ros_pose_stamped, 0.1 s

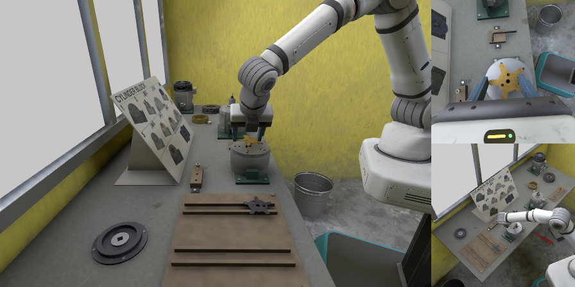R 525 311 111, 23 -45 -86, -90 -44 -1, 65. Base. Camera 321 922 369, 42 -81 -40, -89 -45 -1
pose: {position: {x: 0.5247, y: 0.3114, z: 0.1110}, orientation: {x: 0.820, y: -0.510, z: 0.223, w: 0.134}}
gripper: {position: 0.0645}
base: {forward: 0.0000, left: 0.0000, turn_left: 0.000}

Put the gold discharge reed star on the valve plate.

pose: {position: {x: 0.5239, y: 0.3115, z: 0.1089}, orientation: {x: 0.821, y: -0.509, z: 0.223, w: 0.133}}
gripper: {position: 0.0593}
base: {forward: 0.0001, left: 0.0000, turn_left: 0.000}
